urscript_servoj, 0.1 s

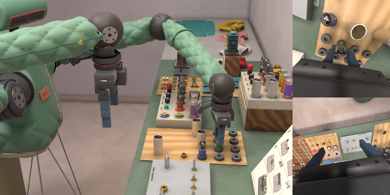R joints 15 118 5 116 124 -96 25, 508 -539 347, 0 0 -100, 0 100 0, 110. L joints 104 7 -106 78 -74 79 -106, 830 -173 51, 0 0 -100, -12 99 0, 35. Torso joints 487. Base. Camera 676 -1408 793, -8 90 -42, 100 7 -3
servoj([0.2665, 2.0625, 0.0890, 2.0279, 2.1609, -1.6694, 0.4430]) # right
rq_move(0) # right
servoj([1.8154, 0.1188, -1.8577, 1.3575, -1.2830, 1.3746, -1.8494]) # left
rq_move(174) # left
set_torso([0.487])
set_base([0.000, 0.000, 0.0000])

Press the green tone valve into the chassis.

servoj([0.2687, 2.0619, 0.0880, 2.0289, 2.1607, -1.6699, 0.4435]) # right
servoj([1.8126, 0.1208, -1.8595, 1.3617, -1.2872, 1.3702, -1.8472]) # left
set_base([0.000, 0.000, -0.0001])
